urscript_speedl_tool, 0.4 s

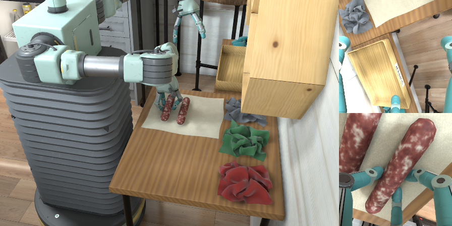R -12 825 1102, 0 100 0, -98 0 21, 33, tips 0 -30 146, 18 13 145, -18 13 145. L 104 614 1324, 25 92 -30, -96 27 2, 142, tips 0 82 147, 71 -41 147, -71 -41 147. Base. Camera 846, 0 62 79, 100 0 0

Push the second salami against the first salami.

speedl(in_tool([-0.002, 0.000, 0.011, 0.00, 0.00, 0.00]), a=5) # right
rq_move(222) # right
set_thumb([0.000, 0.003, -0.001]) # right
set_index([-0.004, -0.002, -0.002]) # right
set_middle([0.000, 0.000, 0.000]) # right
speedl(in_tool([0.000, 0.000, 0.000, 0.00, 0.00, 0.00]), a=5) # left
rq_move(0) # left
set_thumb([0.000, 0.000, 0.000]) # left
set_index([0.000, 0.000, 0.000]) # left
set_middle([0.000, 0.000, 0.000]) # left
set_base([0.000, 0.000, 0.000])
